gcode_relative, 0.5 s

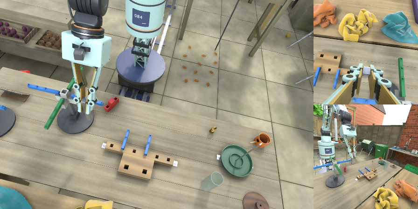R 1059 24 1082, 47 0 -88, -1 -100 -1, 15. Base. Camera 1386 271 1679, -56 -1 -83, -20 97 12

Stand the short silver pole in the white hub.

G91 G1 X-51.2 Y-87.8 Z57.3 A-0.1 B-0.4 C0.7 S0.4
